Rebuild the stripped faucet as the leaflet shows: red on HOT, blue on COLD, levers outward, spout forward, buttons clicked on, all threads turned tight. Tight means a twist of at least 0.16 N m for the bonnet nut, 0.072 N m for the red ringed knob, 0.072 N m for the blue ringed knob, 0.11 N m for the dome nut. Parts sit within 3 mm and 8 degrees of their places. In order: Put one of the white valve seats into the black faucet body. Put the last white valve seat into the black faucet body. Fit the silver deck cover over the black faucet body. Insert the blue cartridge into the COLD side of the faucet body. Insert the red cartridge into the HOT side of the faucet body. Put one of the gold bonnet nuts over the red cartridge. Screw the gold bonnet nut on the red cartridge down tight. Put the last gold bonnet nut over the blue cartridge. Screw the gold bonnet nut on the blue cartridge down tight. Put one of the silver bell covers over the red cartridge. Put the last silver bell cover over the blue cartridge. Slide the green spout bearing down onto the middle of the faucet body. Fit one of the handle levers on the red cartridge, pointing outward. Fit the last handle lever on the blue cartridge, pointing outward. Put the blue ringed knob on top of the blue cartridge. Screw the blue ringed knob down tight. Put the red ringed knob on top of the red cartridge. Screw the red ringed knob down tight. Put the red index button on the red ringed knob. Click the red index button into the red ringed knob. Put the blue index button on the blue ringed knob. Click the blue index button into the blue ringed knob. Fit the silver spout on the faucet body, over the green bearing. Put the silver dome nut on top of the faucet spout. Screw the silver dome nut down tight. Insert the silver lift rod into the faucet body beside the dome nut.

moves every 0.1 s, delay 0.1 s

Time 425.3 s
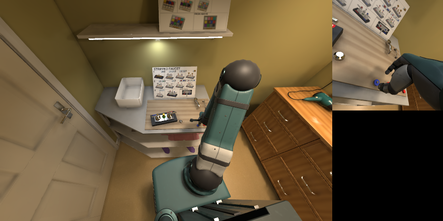C552 R568688366501600501533498594020t515523624i516571625m506543575e555551318 E488552

R502525500
R502525500500501500500
R501521499
R500517500
R500510500
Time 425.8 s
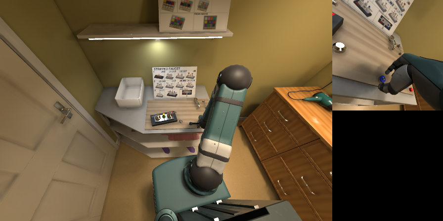C552 R568698366501600502534498594020t515523624i516571625m506543575e558559326 E488552

R500503500
hold
Ri499501500
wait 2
Ri499502501
R500500499
hold
